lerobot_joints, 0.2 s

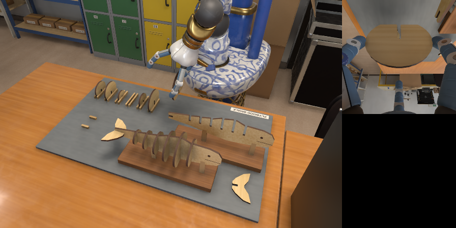R joints -34 10 -15 112 -26 64 49, 449 29 199, 10 -42 -90, 94 -25 22, 126, tips 0 -69 146, 59 35 147, -65 38 146. Torso joints 407. Base. Camera 1045 424 686, -62 -41 -67, -55 84 -1
{"j1.pos": -34.0, "j2.pos": 10.2, "j3.pos": -15.1, "j4.pos": 111.5, "j5.pos": -25.7, "j6.pos": 64.0, "j7.pos": 49.1, "grip.pos": 89, "thumb_x.pos": 0.0, "thumb_y.pos": -69.5, "thumb_z.pos": 146.2, "index_x.pos": 59.2, "index_y.pos": 35.1, "index_z.pos": 147.4, "middle_x.pos": -65.2, "middle_y.pos": 37.7, "middle_z.pos": 146.5, "t1.pos": 407.0, "forward.pos": 0.0, "left.pos": 0.0, "turn_left.pos": 0.0}

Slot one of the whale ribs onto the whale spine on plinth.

{"j1.pos": -37.1, "j2.pos": 13.5, "j3.pos": -12.5, "j4.pos": 103.5, "j5.pos": -23.7, "j6.pos": 70.7, "j7.pos": 51.9, "grip.pos": 86, "thumb_x.pos": 0.0, "thumb_y.pos": -66.8, "thumb_z.pos": 146.7, "index_x.pos": 57.9, "index_y.pos": 33.2, "index_z.pos": 148.3, "middle_x.pos": -65.7, "middle_y.pos": 38.2, "middle_z.pos": 147.0, "t1.pos": 407.0, "forward.pos": 0.0, "left.pos": -0.1, "turn_left.pos": 0.0}
